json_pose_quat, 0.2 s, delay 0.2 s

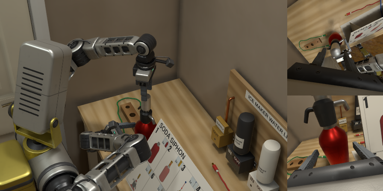R 443 130 136, 97 -6 -24, -6 -100 0, 110. L 479 128 339, 2 -1 -100, -68 -74 -1, 56. Base. Camera -150 -1076 1450, 35 69 -64, 89 -46 -1
{"right": {"position": [0.443, 0.130, 0.136], "rotation": [0.020, 0.787, -0.025, 0.616], "gripper": 0.110}, "left": {"position": [0.479, 0.128, 0.339], "rotation": [0.000, -0.932, 0.363, -0.009], "gripper": 0.056}, "base": [0.000, 0.000, 0.000]}

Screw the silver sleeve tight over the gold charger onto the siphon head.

{"right": {"position": [0.399, 0.136, 0.146], "rotation": [-0.051, 0.829, -0.070, 0.552]}, "left": {"position": [0.483, 0.127, 0.380], "rotation": [0.011, -0.921, 0.360, -0.145]}}
